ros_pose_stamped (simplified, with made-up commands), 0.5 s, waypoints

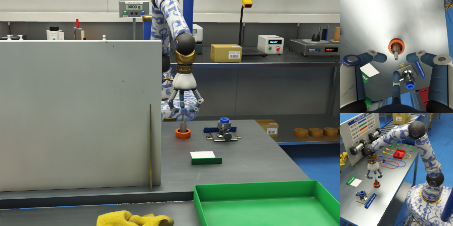R 495 58 955, 0 0 -100, -50 87 0, 47, tips 0 -31 133, 27 16 132, -27 16 132. Base. Camera 1826 -144 1400, -94 11 -32, 11 99 1
pose: {position: {x: 0.4952, y: 0.0580, z: 0.9555}, orientation: {x: -0.259, y: 0.966, z: 0.000, w: 0.001}}
gripper: {position: 0.0469}
thumb: {thumb_x: 0.0000, thumb_y: -0.0312, thumb_z: 0.1327}
index: {index_x: 0.0273, index_y: 0.0158, index_z: 0.1324}
middle: {middle_x: -0.0273, middle_y: 0.0159, middle_z: 0.1324}
base: {forward: 0.0000, left: 0.0000, turn_left: 0.000}

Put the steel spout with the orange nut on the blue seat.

pose: {position: {x: 0.4956, y: 0.0595, z: 0.8811}, orientation: {x: -0.259, y: 0.966, z: -0.001, w: 0.000}}
gripper: {position: 0.0471}
thumb: {thumb_x: 0.0000, thumb_y: -0.0317, thumb_z: 0.1328}
index: {index_x: 0.0274, index_y: 0.0156, index_z: 0.1323}
middle: {middle_x: -0.0270, middle_y: 0.0159, middle_z: 0.1323}
base: {forward: 0.0000, left: -0.0001, turn_left: 0.000}
